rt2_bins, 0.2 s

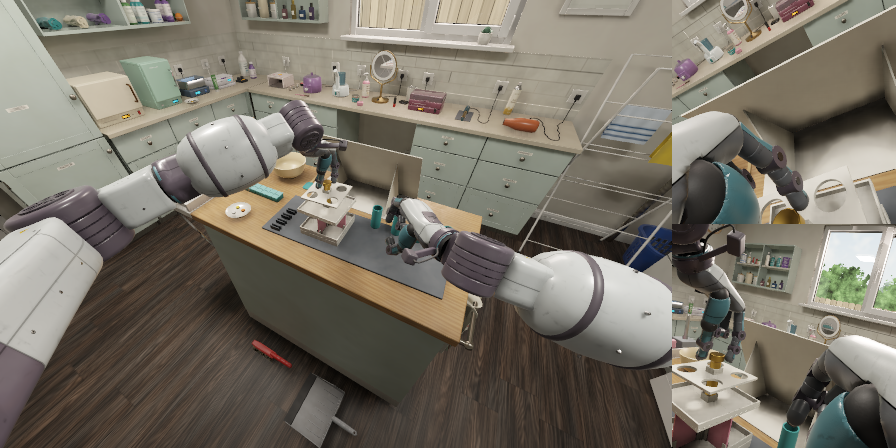R 575 -131 212, 43 36 -83, 90 -8 44, 20, tips 24 30 133, 25 86 135, 9 55 93. L 803 34 213, 2 -2 -100, -98 20 -3, 3, tips 1 -42 153, 42 -76 155, 9 -55 87. Base. Head 0 43. Camera 133 0 648, 73 0 -68, 0 -100 0

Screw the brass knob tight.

0 128 128 128 128 128 128 211 128 128 128 128 128 128 128 128 128 128 128 128 128 128 128 222 138 135 128 118 122 128 128 128 128 128 128 128 128 128
